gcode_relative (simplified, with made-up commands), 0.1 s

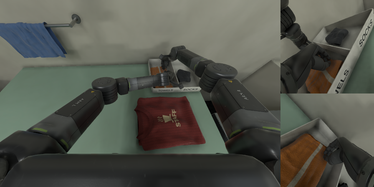R 706 -201 26, -6 -2 -100, 96 26 -6, 0, tips 15 37 124, 20 51 124, 4 53 124, -12 50 122, -28 52 110. L 551 -221 26, 22 -14 -97, -81 52 -26, 2, tips 15 -40 123, 21 -57 126, 4 -56 125, -13 -57 121, -28 -59 109. Base. Head 0 54. Camera 82 -2 575, 55 0 -84, 0 -100 0

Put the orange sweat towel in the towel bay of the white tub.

T1 G91 G1 X1.4 Y1.3 Z0.3 A0.0 B0.0 C0.0 S3.0
T1 M100 (thumb) -0.2 -0.9 0.2
T2 G91 G1 X0.0 Y0.0 Z0.0 A0.0 B0.0 C0.0 S12.2
